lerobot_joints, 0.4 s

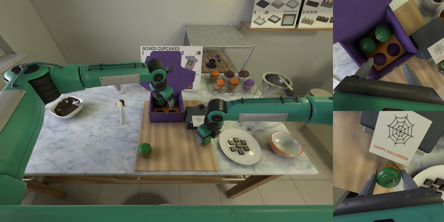R joints 85 47 -107 119 76 -73 43, 469 -191 54, -1 1 -100, 53 -85 -1, 67. L joints 89 22 -96 92 82 -71 28, 634 6 152, 18 -17 -97, -69 -72 0, 82. Torso joints 745. Base. Head 0 48. Camera 136 -1 635, 67 0 -74, 0 -100 0
{"right_j1.pos": 84.9, "right_j2.pos": 46.9, "right_j3.pos": -107.3, "right_j4.pos": 119.5, "right_j5.pos": 76.4, "right_j6.pos": -73.2, "right_j7.pos": 43.3, "right_grip.pos": 61, "left_j1.pos": 89.4, "left_j2.pos": 22.0, "left_j3.pos": -96.4, "left_j4.pos": 92.3, "left_j5.pos": 81.9, "left_j6.pos": -70.5, "left_j7.pos": 28.1, "left_grip.pos": 74, "t1.pos": 745.4, "forward.pos": 0.0, "left.pos": 0.0, "turn_left.pos": 0.0, "pan.pos": -0.1, "tilt.pos": 47.9}

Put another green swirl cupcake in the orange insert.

{"right_j1.pos": 86.0, "right_j2.pos": 46.7, "right_j3.pos": -108.6, "right_j4.pos": 119.6, "right_j5.pos": 76.6, "right_j6.pos": -72.4, "right_j7.pos": 43.7, "right_grip.pos": 56, "left_j1.pos": 90.2, "left_j2.pos": 28.7, "left_j3.pos": -98.2, "left_j4.pos": 108.3, "left_j5.pos": 82.4, "left_j6.pos": -76.0, "left_j7.pos": 36.7, "left_grip.pos": 74, "t1.pos": 744.7, "forward.pos": 0.0, "left.pos": 0.0, "turn_left.pos": 0.0, "pan.pos": -0.1, "tilt.pos": 47.9}
